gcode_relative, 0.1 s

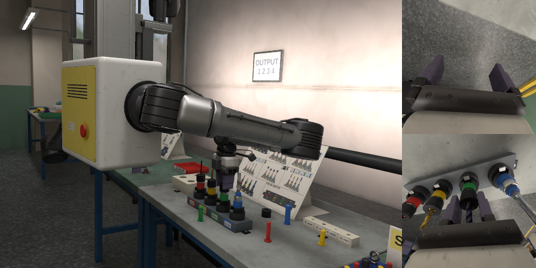R 406 -57 130, 0 0 -100, -20 -98 0, 35. L 256 369 118, 0 0 -100, 0 -100 0, 94. Base. Camera -395 -918 458, 62 78 -13, 78 -62 4

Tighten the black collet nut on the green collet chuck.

T1 G91 G1 X-0.2 Y0.3 Z-0.3 A0.0 B-0.1 C-12.8 S23.2
